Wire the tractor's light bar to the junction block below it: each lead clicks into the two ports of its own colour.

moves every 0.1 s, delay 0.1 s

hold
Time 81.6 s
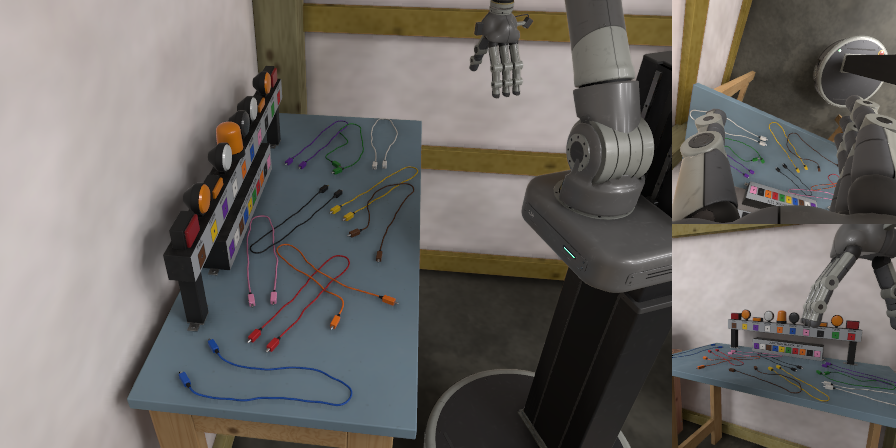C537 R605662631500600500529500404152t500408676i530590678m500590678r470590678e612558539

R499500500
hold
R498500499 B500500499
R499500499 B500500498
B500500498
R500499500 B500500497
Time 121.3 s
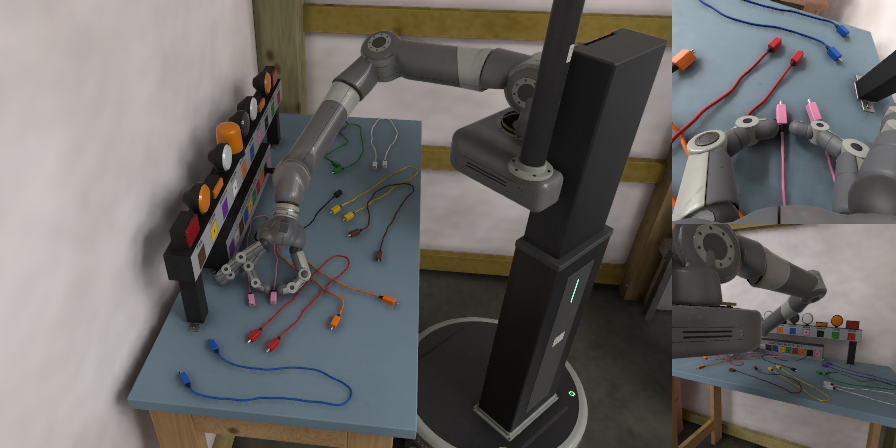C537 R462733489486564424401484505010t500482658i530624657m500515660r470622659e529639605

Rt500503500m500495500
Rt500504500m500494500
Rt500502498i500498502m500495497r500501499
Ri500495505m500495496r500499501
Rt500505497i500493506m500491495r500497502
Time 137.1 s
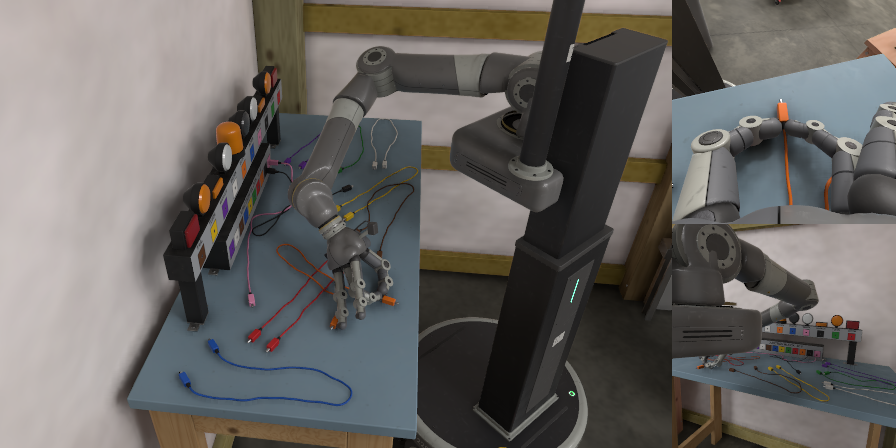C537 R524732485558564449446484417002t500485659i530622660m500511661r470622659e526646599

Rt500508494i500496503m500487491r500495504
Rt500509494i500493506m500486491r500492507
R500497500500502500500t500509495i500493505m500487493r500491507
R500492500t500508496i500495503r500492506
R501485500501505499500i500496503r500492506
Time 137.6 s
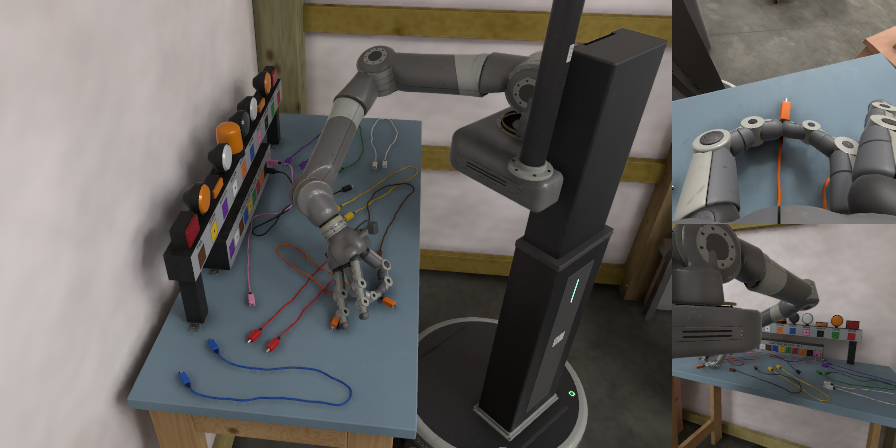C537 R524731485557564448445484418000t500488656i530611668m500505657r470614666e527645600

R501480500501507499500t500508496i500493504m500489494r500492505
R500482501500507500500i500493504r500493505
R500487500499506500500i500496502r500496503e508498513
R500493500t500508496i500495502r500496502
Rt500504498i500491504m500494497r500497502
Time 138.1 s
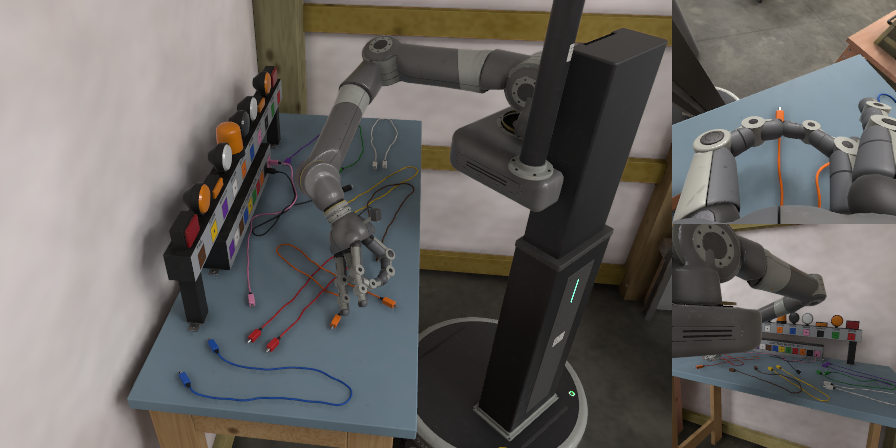C537 R524723485552564443436484425000t500488657i530604672m500506657r470606672e530642606

Rt500501500m500500501r500496503
Rt500499500i500494503m500501501r500505496
Rt500499500i500501500m500501501r500506496
R497501500500497500500t500497500i500509495m500504501r500511493
R494502501500494500500t500492500i500518489m500510501r500514490
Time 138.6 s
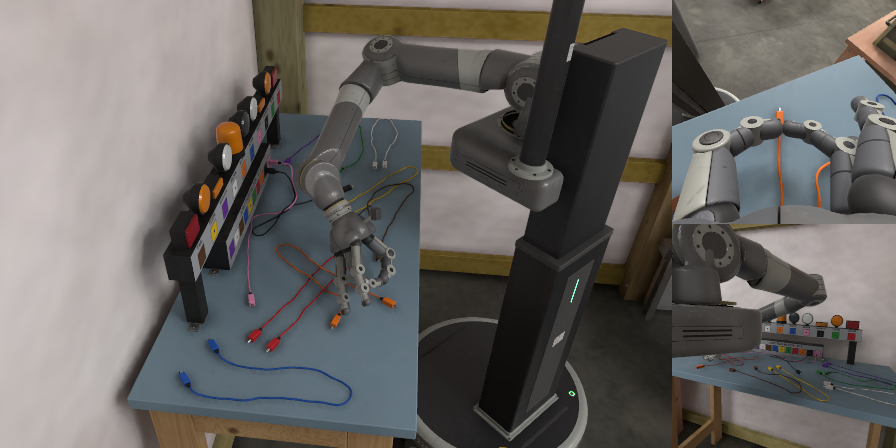C537 R523723485553564444437484424000t500486658i530598675m500508659r470608670e529642605

R493504501501493500500t500490501i500523485m500514501r500515488
R494505501501494500500t500491501i500519487
R497504500500496500500t500495500i500514490r500509492
Rm500502500
Rr500507494
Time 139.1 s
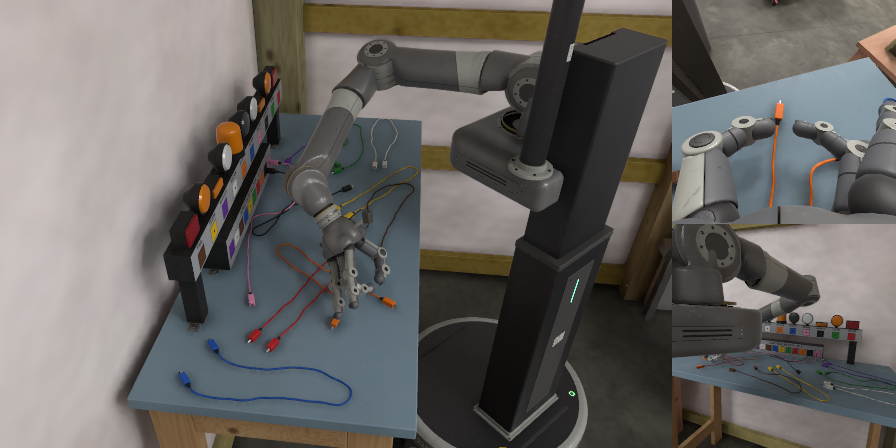C537 R521725486558564449444484418021t500477658i530624658m500522660r470618663e526642600

Rr500507494
R501500500t500501500m500499500
R503504499500501500500
R505509498
R507513496500501500500
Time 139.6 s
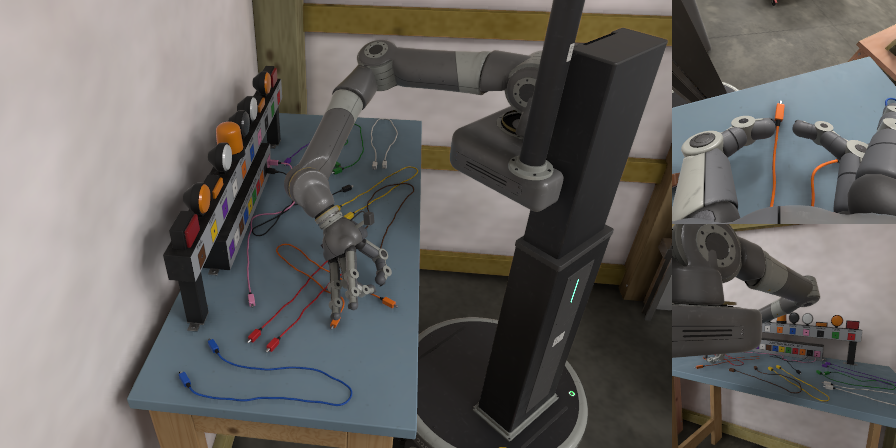C537 R522727485557564448444484419020t500477657i530625657m500521660r470625657e526643600

R508516496500502500500
R506513497
R502507499
R500504500r500502498
R500502500500500499500
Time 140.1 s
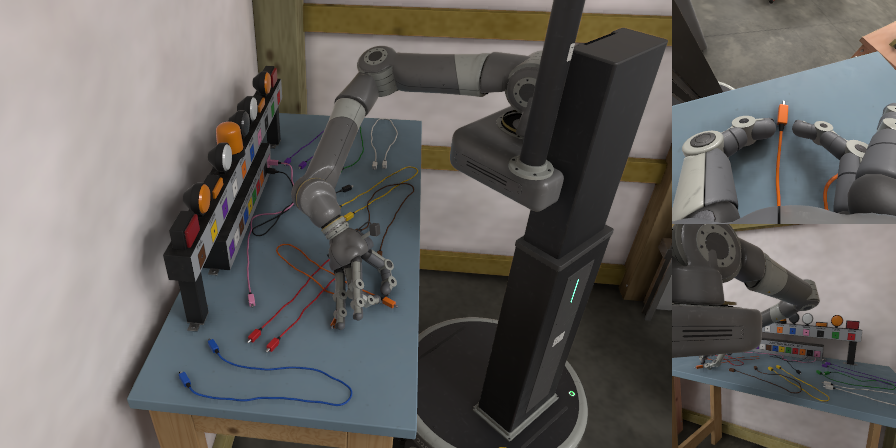C537 R525732484556564447443483420020t500477657i530625657m500521660r470625656e527647600

hold
hold
hold
Rt500505500m500495500r500499501
hold
Rm500495500
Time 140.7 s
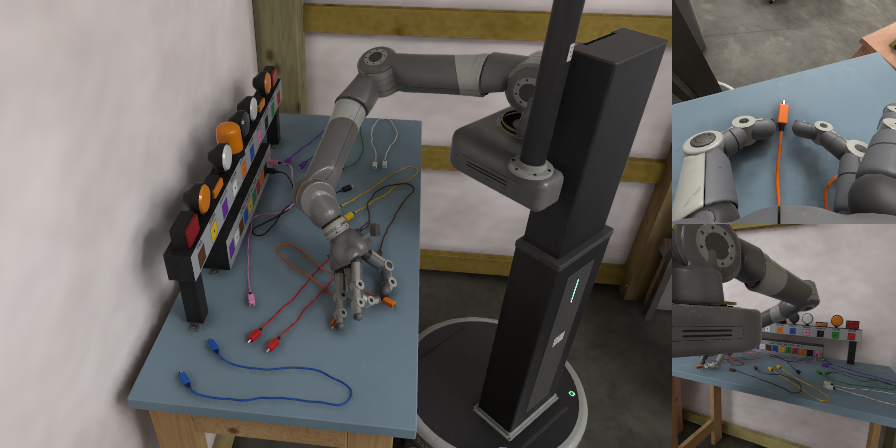C537 R525732484556563447443483420016t500479658i530625657m500519660r470625656e527647600

Rt500503500m500495500
Rt500503500m500495500
Rt500503500m500495500
Rt500504500m500495500
Rt500501499i500499501m500496498r500499501
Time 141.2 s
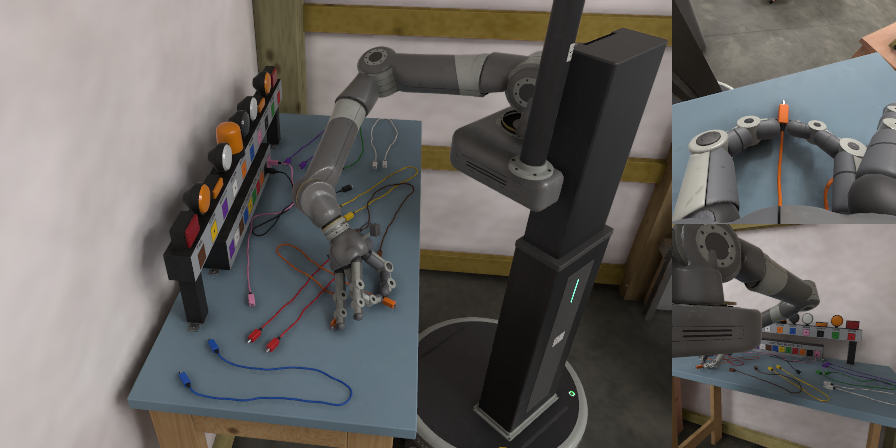C537 R525732484556563447443483420007t500483658i530625657m500513661r470625657e527647600

Rt500504497i500496504m500491494r500496504
Rt500507494i500493506m500485490r500492507
Rt500508494i500492507r500491508
R500497500501501499500t500510494i500492506m500485491r500491507
R500492501501502499500i500492506m500485492r500490508e503498506
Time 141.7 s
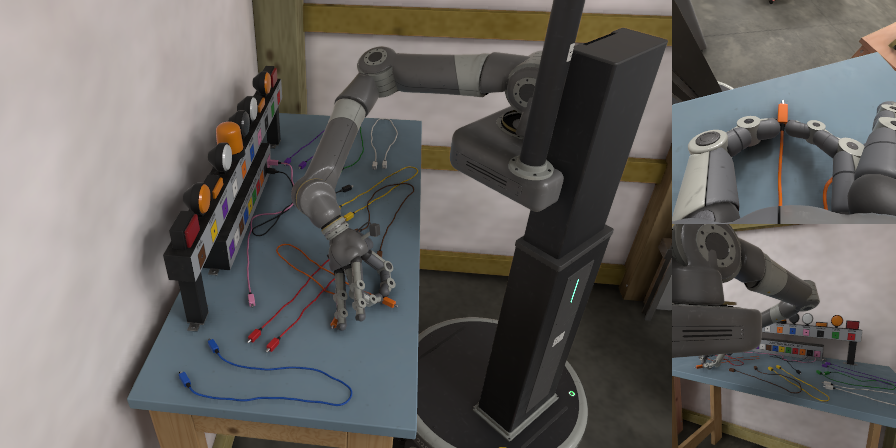C537 R524732484556564447443483420006t500483658i530618663m500512660r470621661e527646600

R500486501501505499500i500492506r500490507
R500480500500508499500t500509495i500492505m500487493r500495504
R500482500500507499500t500506497i500492505m500492496r500497502
R501488501500505499500t500505497i500496503m500493496
R501494500500503499500i500495503
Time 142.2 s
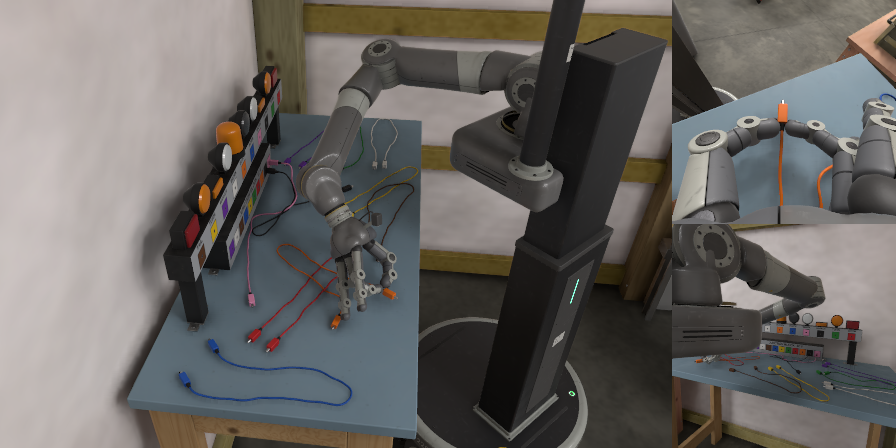C537 R524724484551563442435484426006t500483658i530606671m500512660r470607671e530643606

hold
R500499500i500499500r500499500
Ri500499500
R499499502500501500500i500499500r500498501
R496498509500505500500i500496502r500495502
